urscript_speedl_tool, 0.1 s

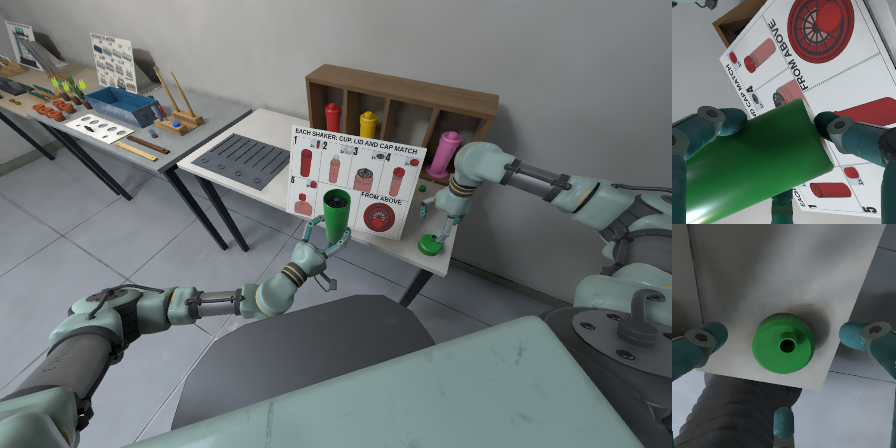R 315 546 416, 0 100 0, 71 0 -71, 92, tips 0 -54 146, 47 27 147, -47 27 147. L -1 495 360, 60 1 80, 1 100 -1, 58, tips 0 33 146, 33 -20 146, -33 -21 146. Base. Head -15 52. Camera 1439, 0 79 61, 100 0 0

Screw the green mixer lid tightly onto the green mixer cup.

speedl(in_tool([-0.058, 0.027, 0.119, 0.00, 0.00, 0.00]), a=5) # right
rq_move(90) # right
set_thumb([0.000, 0.000, 0.000]) # right
set_index([0.000, 0.000, 0.000]) # right
set_middle([0.000, 0.000, 0.000]) # right
speedl(in_tool([0.000, 0.000, 0.000, 0.00, 0.00, 0.00]), a=5) # left
rq_move(178) # left
set_thumb([0.000, 0.000, 0.000]) # left
set_index([0.000, 0.000, 0.000]) # left
set_middle([0.000, 0.000, 0.000]) # left
set_base([0.000, 0.000, 0.00])
set_head([0.00, 0.00])
